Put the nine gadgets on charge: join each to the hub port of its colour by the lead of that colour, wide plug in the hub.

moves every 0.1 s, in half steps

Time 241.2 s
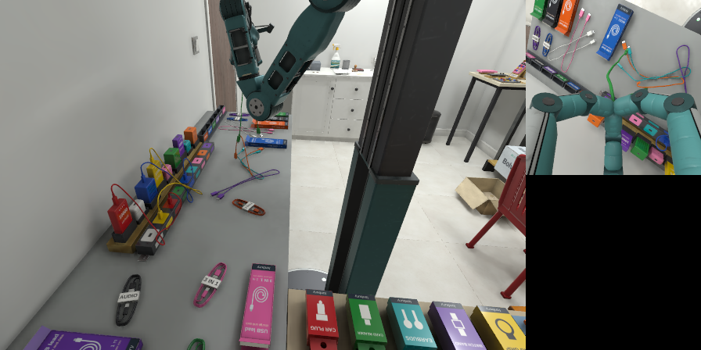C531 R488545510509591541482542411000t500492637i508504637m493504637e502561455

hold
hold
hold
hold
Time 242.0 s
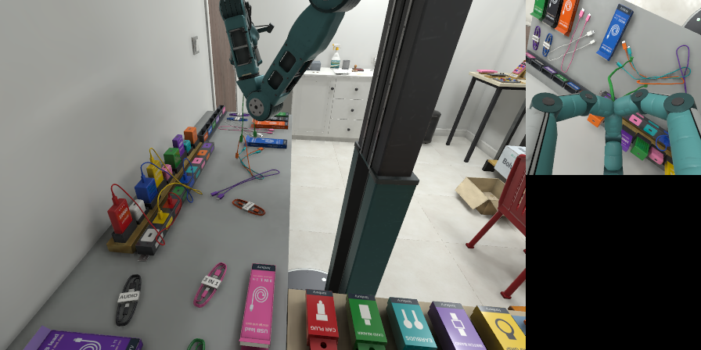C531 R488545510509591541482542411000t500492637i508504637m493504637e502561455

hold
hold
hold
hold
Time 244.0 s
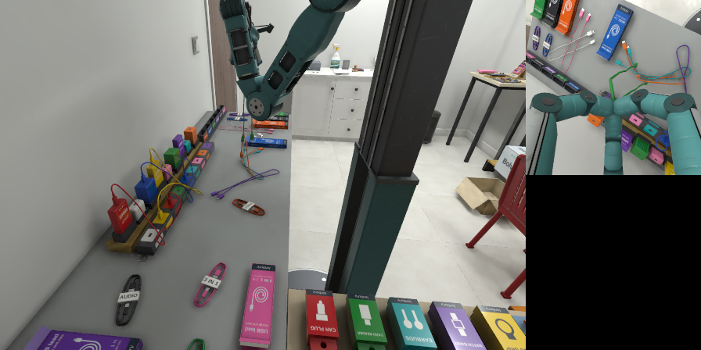C531 R488545510509591541482542411000t500492637i508504637m493504637e502561455

hold
hold
R432498508
R389500514
R476510501
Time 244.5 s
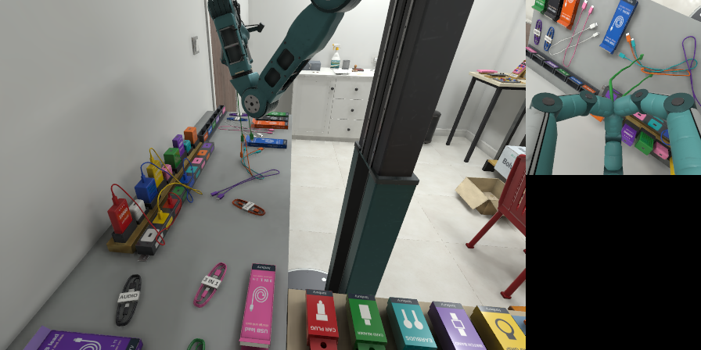C531 R477545511509591541482542411000t500492637i508504637m493504637e496558455

R584516489
R530494496
R424472510
R466490504
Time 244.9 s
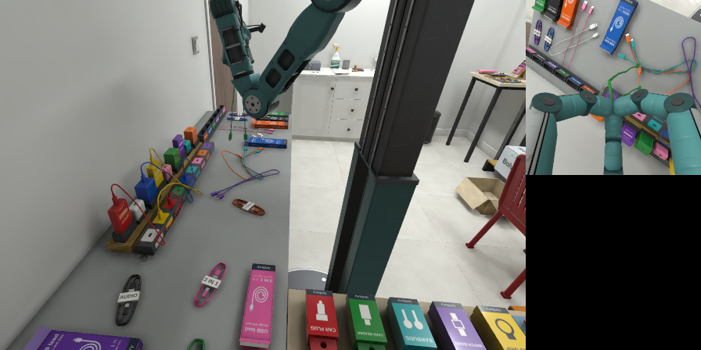C531 R478544511508591541482542411000t500492637i508504637m493504637e496557455

R576524490
R576520490
R508492498
R474484501
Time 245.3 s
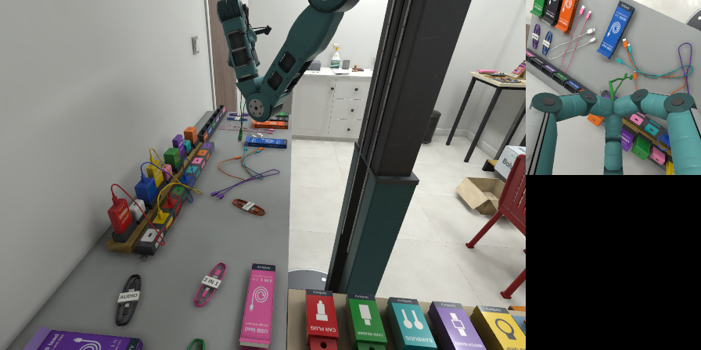C531 R485546510508591541482542411000t500492637i508504637m493504637e501560455

R480494501
hold
hold
hold
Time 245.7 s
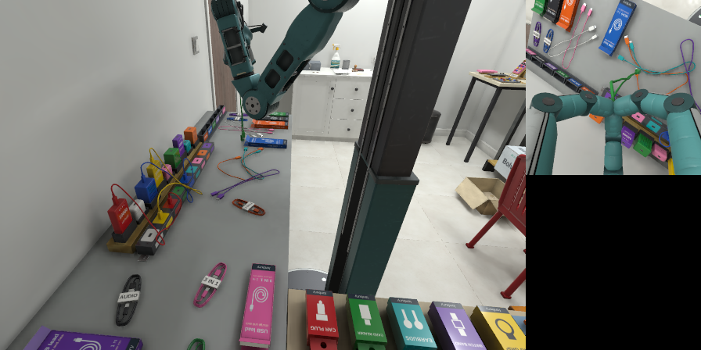C531 R482545510509591541482542411000t500492637i508504637m493504637e500559455

hold
hold
hold
hold
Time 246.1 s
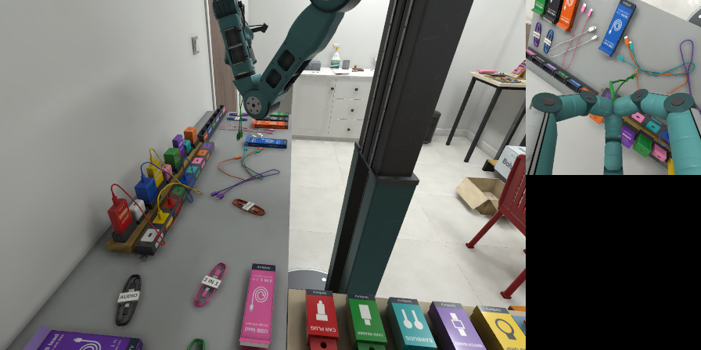C531 R483545510509591541482542411000t500492637i508504637m493504637e500559455

hold
hold
hold
hold
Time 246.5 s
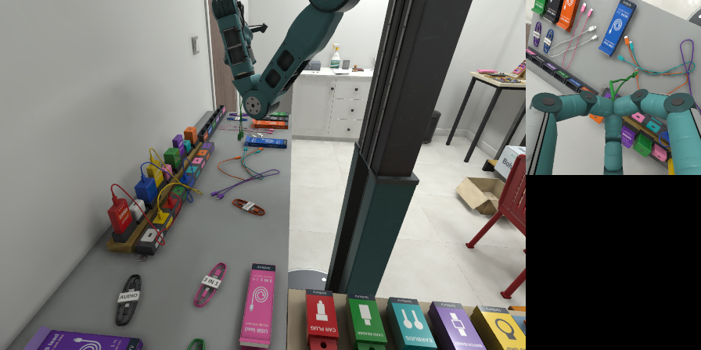C531 R483545510509591541482542411000t500492637i508504637m493504637e500559455

hold
hold
hold
hold
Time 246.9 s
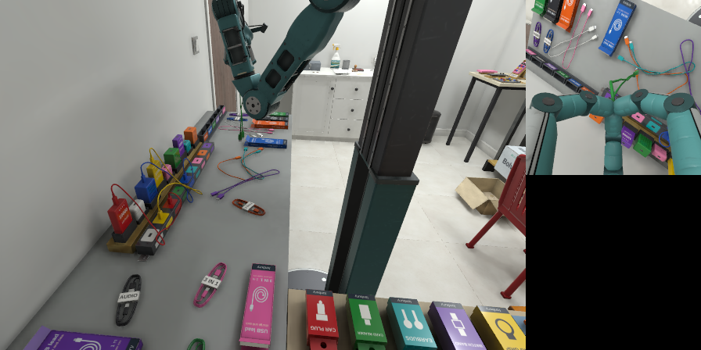C531 R483545510509591541482542411000t500492637i508504637m493504637e500559455

hold
hold
hold
hold
R506506504498502506500
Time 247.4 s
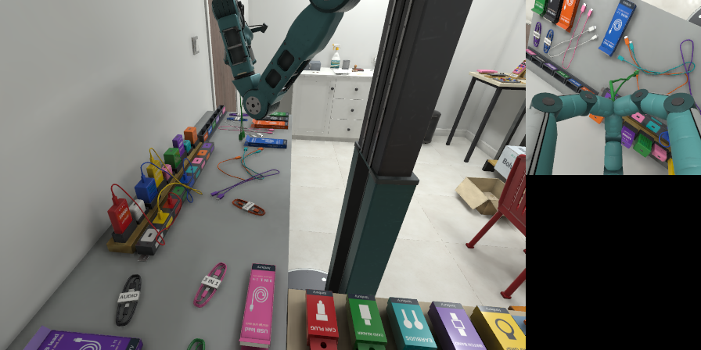C531 R483545510509591541482542411000t500492637i508504637m493504637e500559455

R512514507495504510500
R519520511493506514500
R521522511491506517500
R527526512487506523500
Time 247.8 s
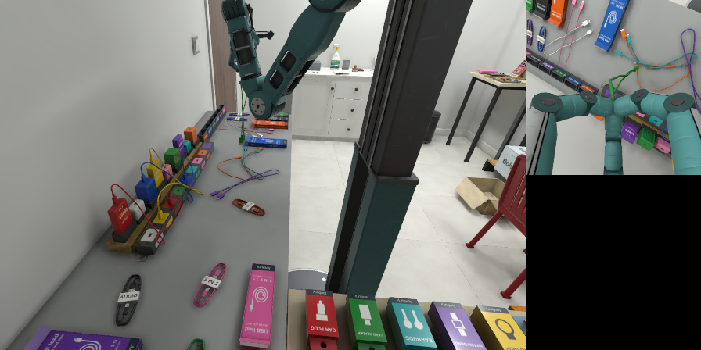C531 R487550512500593536474534410000t500492637i508504637m493504637e504561457

R533532516486506527500
R537536518486508529500
R537538516486508531500
R539538516488508529500
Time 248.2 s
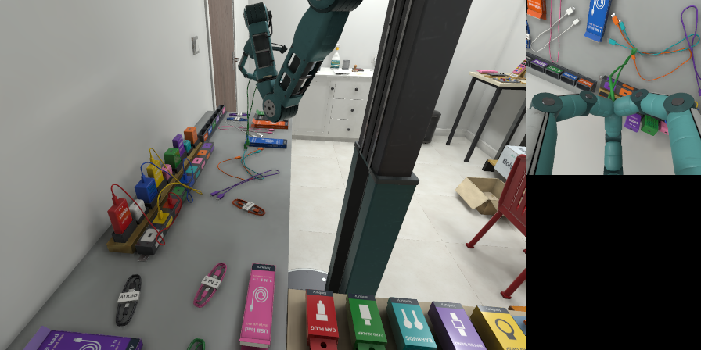C531 R492556515484595527465520409000t500492637i508504637m493504637e514564460

R539536514488508527500
R539536512489508523500
R539536508491508517500
R542536496492506506500
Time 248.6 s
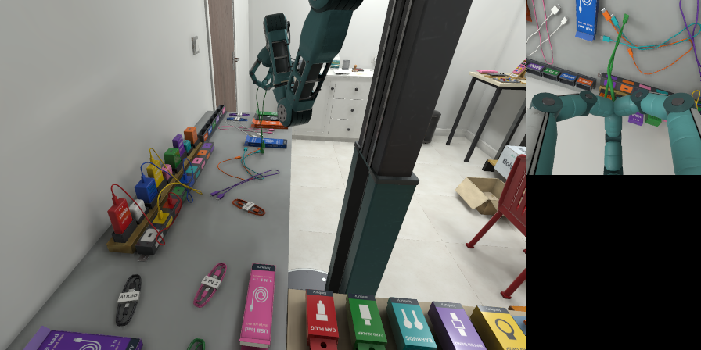C531 R501565517469593520457505410000t500492637i508504637m493504637e525567458

R543534483494504496500
R545530475495504488500
R545526473495504484500
R542526472493504484500
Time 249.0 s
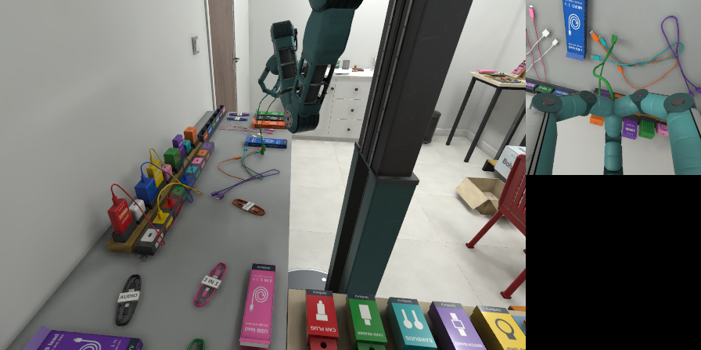C531 R511571512477596517455505411000t500492637i508504637m493504637e530570452

R534530472493504486500
R508534471493504488500
R482536471496506492500
R466538472498508494500
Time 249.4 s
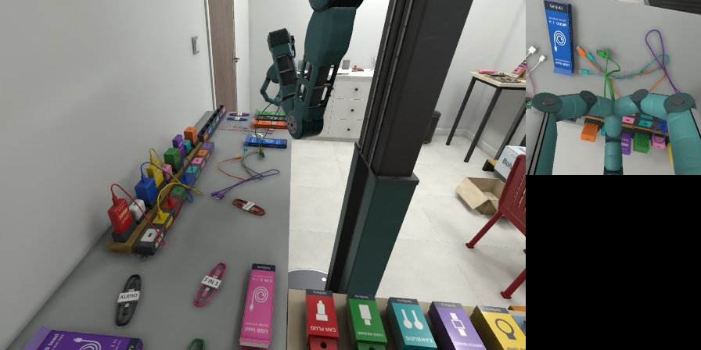C531 R511578507484598514452505412000t500492637i508504637m493504637e532572445

R464540472498508494500
R464540470498506496500
R464540470496506496500
R464540472496504498500
